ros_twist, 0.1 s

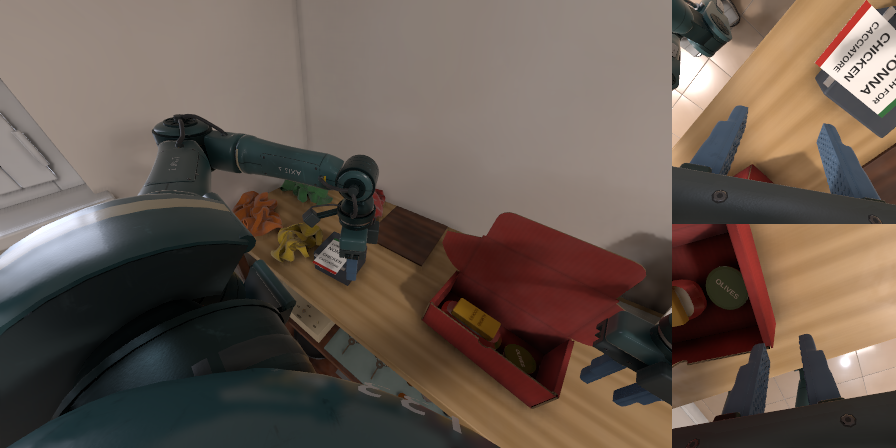R 458 -123 948, -1 1 -100, 2 -100 -1, 27. L 328 288 962, 0 -1 -100, 76 64 0, 61. Base. Head 49 40. Camera 85 64 1349, 50 58 -64, 76 -65 0

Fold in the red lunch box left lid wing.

right_twist: {linear: {x: 0.000, y: 0.000, z: 0.000}, angular: {x: 0.00, y: 0.00, z: 0.00}}
right_gripper: {position: 0.027}
left_twist: {linear: {x: 0.000, y: 0.000, z: 0.000}, angular: {x: 0.00, y: 0.00, z: 0.00}}
left_gripper: {position: 0.061}
cmd_vel: {linear: {x: 0.011, y: -0.008}, angular: {z: 0.11}}
head: {pan: 0.00, tilt: 0.00}
